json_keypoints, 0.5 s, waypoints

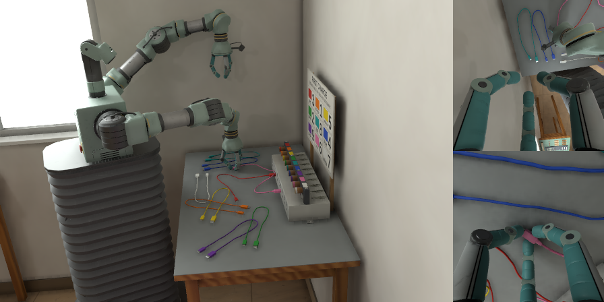R 566 33 13, 2 -1 -100, 87 -49 3, 15, tips 0 -17 144, 13 7 145, -13 7 145. L 599 178 406, 0 0 -100, 0 -100 0, 30, tips 0 23 147, 20 -11 147, -20 -11 147. Camera -118 -1737 902, 32 86 -39, 93 -37 -7
{"right": {"points": [563.2, 33.7, 132.9, 550.9, 41.1, 12.5, 581.3, 24.1, 13.4], "thumb": [0.0, -16.7, 144.4], "index": [12.9, 7.2, 144.6], "middle": [-13.0, 7.2, 144.7]}, "left": {"points": [599.4, 178.4, 526.4, 599.2, 153.6, 406.4, 599.1, 203.2, 406.4], "thumb": [0.0, 22.8, 146.9], "index": [19.6, -11.3, 146.7], "middle": [-19.9, -11.5, 146.6]}}

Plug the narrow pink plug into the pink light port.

{"right": {"points": [563.6, 32.8, 129.2, 558.5, 36.1, 9.0, 575.9, 26.3, 9.6], "thumb": [0.0, -10.8, 142.5], "index": [4.6, 3.8, 140.4], "middle": [-4.7, 3.0, 140.5]}, "left": {"points": [599.9, 178.3, 526.4, 599.6, 153.2, 406.3, 599.6, 203.7, 406.4], "thumb": [0.0, 23.0, 146.5], "index": [20.2, -11.8, 146.7], "middle": [-20.1, -11.8, 146.7]}}
